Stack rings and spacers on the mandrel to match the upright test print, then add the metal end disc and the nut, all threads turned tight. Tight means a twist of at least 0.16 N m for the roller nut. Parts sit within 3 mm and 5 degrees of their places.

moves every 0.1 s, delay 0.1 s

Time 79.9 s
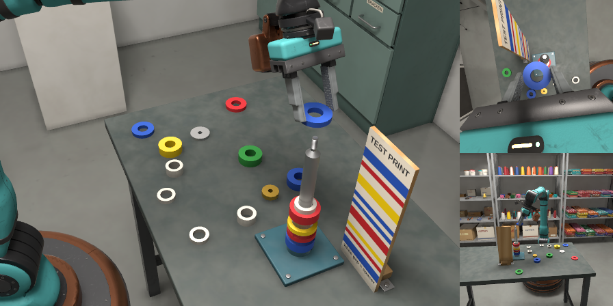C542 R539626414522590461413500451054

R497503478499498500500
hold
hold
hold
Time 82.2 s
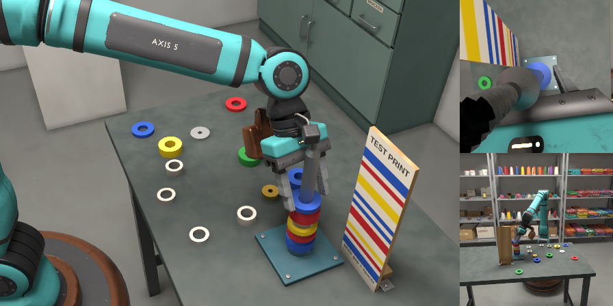C542 R538667406525588460414500449073

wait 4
R498498501
hold
hold
hold
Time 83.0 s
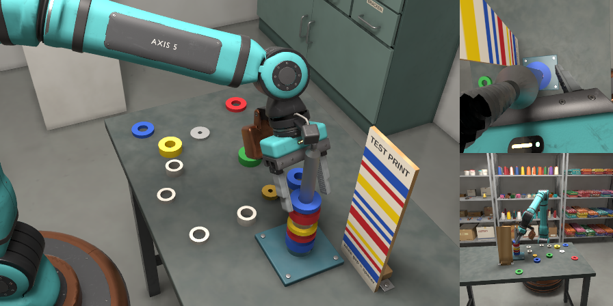C542 R538667406525588460414500448073

R490497514
R481495528500500500484
R472497535
R466503532501500500500
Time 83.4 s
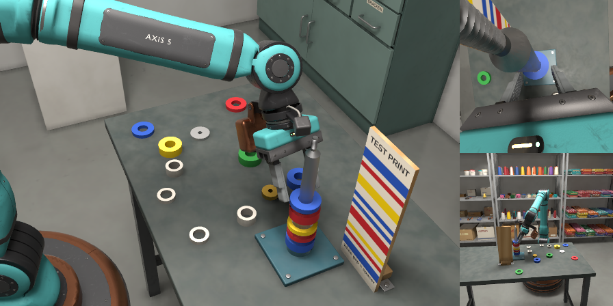C542 R534666413525588459414500448057

R458512527501500501500
R451519524
R446523523501500501500
R445524523
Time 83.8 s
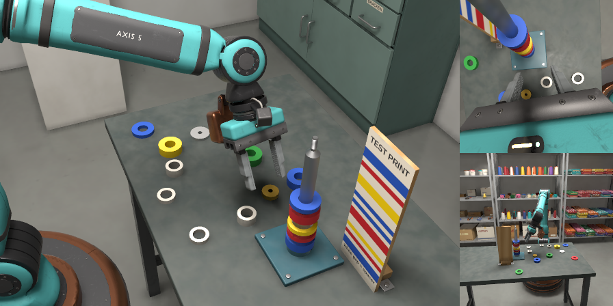C542 R518671423524588460414500448057

R444525523
R444525522
R445525522501500501500
R445525522
